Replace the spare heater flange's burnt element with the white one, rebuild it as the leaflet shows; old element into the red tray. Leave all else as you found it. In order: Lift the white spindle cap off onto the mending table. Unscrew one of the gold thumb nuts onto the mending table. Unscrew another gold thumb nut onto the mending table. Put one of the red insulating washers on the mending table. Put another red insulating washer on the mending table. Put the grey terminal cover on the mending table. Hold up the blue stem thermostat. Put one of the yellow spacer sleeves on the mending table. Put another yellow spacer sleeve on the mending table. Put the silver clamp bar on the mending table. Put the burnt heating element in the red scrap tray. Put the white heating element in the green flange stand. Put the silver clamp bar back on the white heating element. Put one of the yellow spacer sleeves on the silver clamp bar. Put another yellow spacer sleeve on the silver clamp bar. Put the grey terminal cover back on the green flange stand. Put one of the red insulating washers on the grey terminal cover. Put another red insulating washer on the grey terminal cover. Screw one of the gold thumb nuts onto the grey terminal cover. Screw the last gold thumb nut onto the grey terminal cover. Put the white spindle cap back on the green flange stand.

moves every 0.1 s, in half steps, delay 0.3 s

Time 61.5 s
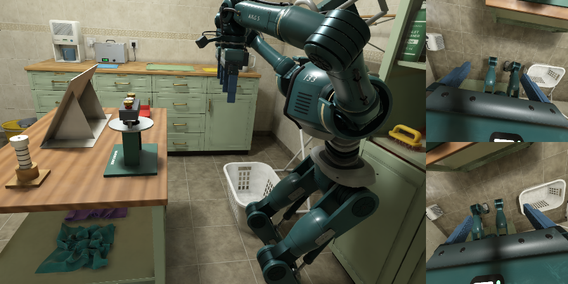C523 R511545515499600500492500600110e543504583 L514542436501600500493500600110e555499375

hold
R500494500 L500494500
R500482500e500482500 L500482500e500482500
R500464500e500464500 L500464500e500464500
R500452500e500454500 L500452500e500454500
R500448500e499454498 L500448500e501454502
R500454500e500456500 L500454500e501456502
R500462500e500460500 L500462500e500460500
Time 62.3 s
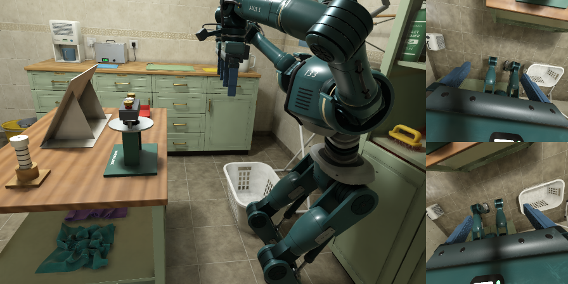C523 R511538515499600500492500600110e543498582 L514535436501600500493500600110e555493375

R500470500e499462503 L500470500e499464498
R500484500e499476503 Le499476498
L500498500
hold
hold
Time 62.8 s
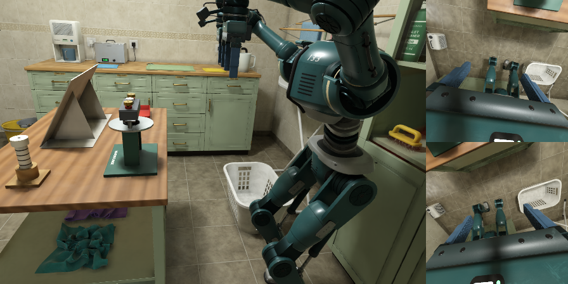C523 R511529515499600500492500600110e543487583 L515526436501600500493500600110e555483375

hold
hold
B506500501
B518499504
B532499507
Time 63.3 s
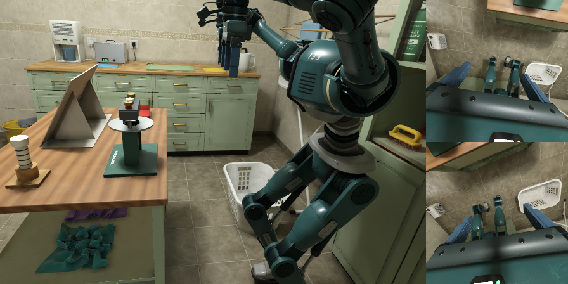C523 R511529515499600500492500600110e543488583 L514526436501600500493500600110e555483375

B545498510
B554498511
B560498513
B561498513
B560498513
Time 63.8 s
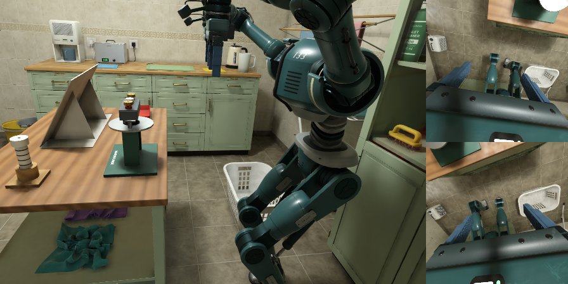C523 R492529512499600500490500599110e521488580 L497526432501600500490500599110e540483372

B556498512
B549499511
B537499509
B525499506
B511499502
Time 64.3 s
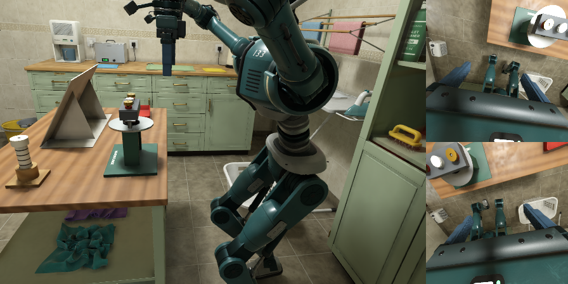C523 R458529505499600500485500599110e485488574 L468526426501600500485500599110e514483368

hold
hold
hold
hold
hold
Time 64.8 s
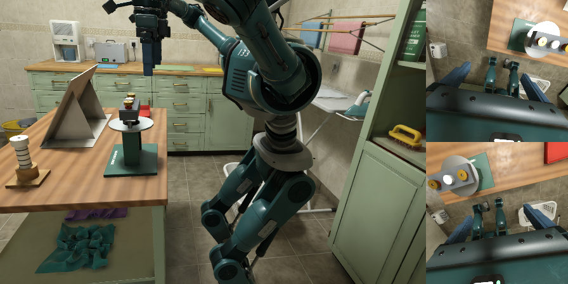C523 R452529503499600500484500599110e478488573 L463526424501600500484500599110e508483367

hold
R494496489500508500460 L501496489
R488496475500520500460 L500494475
R477504453500540500460 L498498448
R469516436500560500460 L497506425
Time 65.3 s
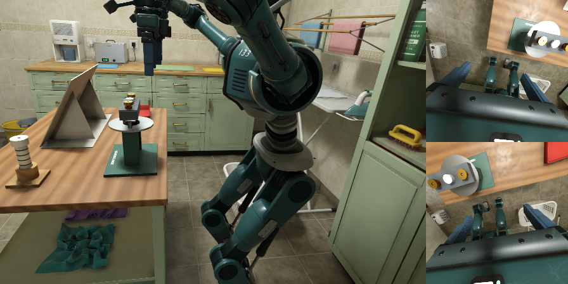C523 R452528502499600500486500599109e478487572 L463526423501600500484500599110e509483366

R468524433502570499460e477478434 L497516411
R470524438502574499460e482480437 L497522406498500501500
R472524444500576500466e486486442 L497526406
R472528446498578501500e486490444 L497528406
R472530444501578502500 L496530409
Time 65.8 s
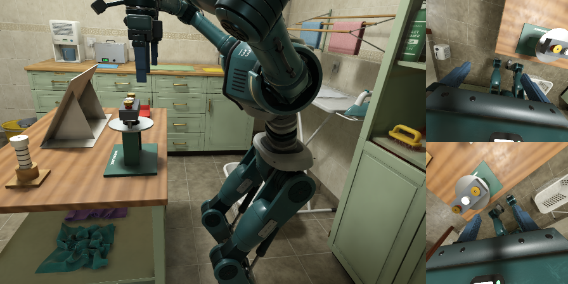C523 R444532487500600501539499592064e472482556 L462528404501600501484500599110e517490356

R472532444501576502500 L498530421
R472540444500574500500 L499524444
R472546446498568501500 L500518466e518510490
R481540460499550503500 L500510487
R488530476501530502500 L499502498
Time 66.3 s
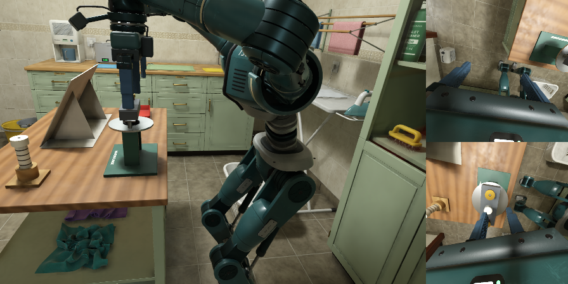C523 R437541472500600501590499543039e468482540 L462536382501600500484500599110e525499348

R495516491500512500500
hold
L500500500
L500500500501500502500
hold
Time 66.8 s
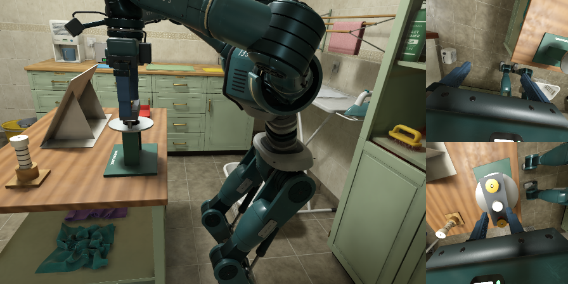C523 R434548466500600500598500518039e466484533 L462537380501600500484500599110e526499348

hold
R500500500
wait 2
R501510502
R501520504
R501534504e497504503
R503540503
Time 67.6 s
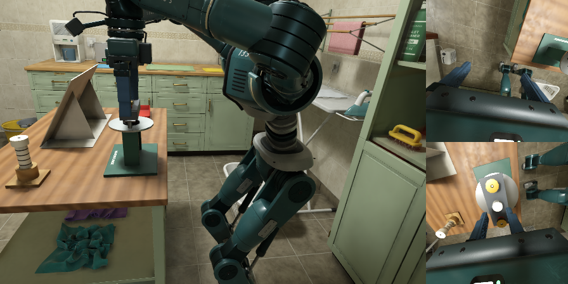C523 R434549466500600500598500519039e466484533 L462537380500600500484500599110e527500347

R503536503
R501524502
R500510500
R500502500
hold
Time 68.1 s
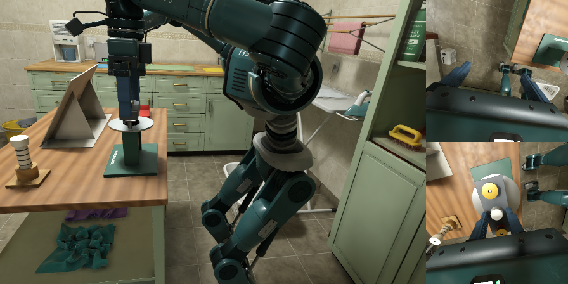C523 R434557467500600500598500519039e464486533 L462537380500600500484500599110e527499347

R500500500500500500461
hold
hold
hold
hold
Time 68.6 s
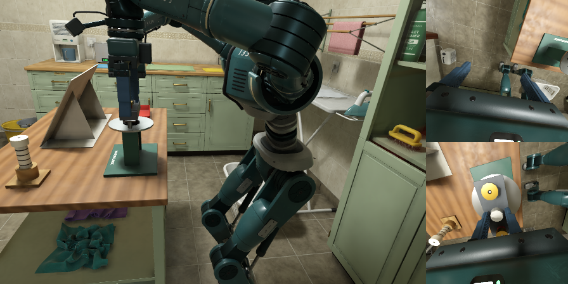C523 R434558467500600500598500519026e464486533 L462537380500600500484500599110e527499347

hold
R500486500
R500470500
R500456500
R497450505
R490468528
